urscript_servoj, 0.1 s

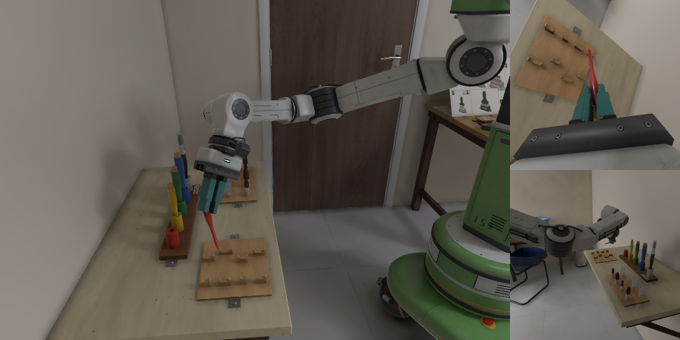R joints 53 66 -68 69 -104 68 -98, 988 -105 129, 48 34 -81, 82 15 55, 13. Torso joints 388. Camera 1158 489 526, -39 -80 -46, -89 46 -4
servoj([0.9272, 1.1604, -1.1839, 1.2000, -1.8079, 1.1953, -1.7167])
rq_move(220)
set_torso([0.388])

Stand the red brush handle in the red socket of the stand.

servoj([0.9441, 1.2224, -1.2430, 1.3041, -1.9666, 1.1461, -1.7311])
rq_move(254)
